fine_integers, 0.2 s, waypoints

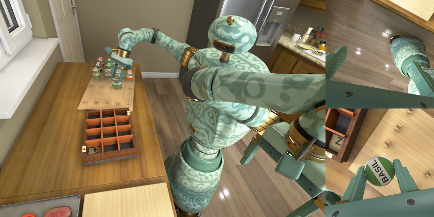R 489 -316 161, 32 18 -93, 48 -88 0, 47. L 349 451 338, 0 0 -100, 0 -100 0, 110. Base. Camera 651 509 649, -39 -68 -63, -91 40 13
48854,-31574,16106,-29020,-7428,-5576,4688,34852,45136,33844,-31386,17,26,11000,0,0,0

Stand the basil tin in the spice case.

54225,-21923,16106,-29013,-7337,-5647,3697,34814,45185,33867,-31404,2,0,11000,16,56,8
